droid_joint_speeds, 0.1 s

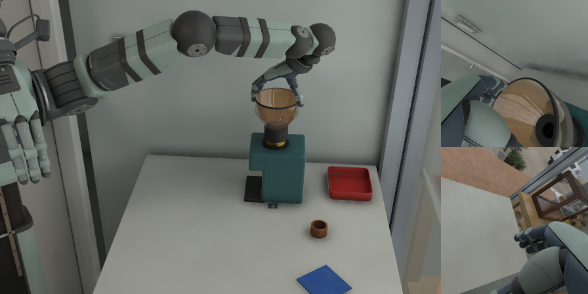R joints 153 -16 46 44 71 -54 -31, 528 15 524, 0 0 -100, 100 0 0, 81, tips 13 -10 103, 18 89 104, 3 90 105, -11 90 102. L joints 133 42 -64 55 17 -98 118, 198 678 271, 0 0 -100, 86 50 0, 81, tips 13 19 99, 18 -96 100, 3 -95 103, -10 -92 101. Torso joints 824. Base. Camera 1205 -118 932, -72 45 -53, 54 84 -1

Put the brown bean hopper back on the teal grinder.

[0.00, -0.02, -0.02, -0.02, 0.00, -0.02, 0.00, 0.00, 0.000, 0.000, 0.000, 0.000, 0.000, 0.000, 0.000, 0.000, 0.000, 0.000, 0.000, 0.000, -0.03, 0.03, 0.05, 0.00, 0.01, 0.03, 0.01, 0.00, 0.000, 0.000, 0.000, 0.000, 0.000, 0.000, 0.000, 0.000, 0.000, 0.000, 0.000, 0.000, 0.000, 0.000, 0.000, 0.00]
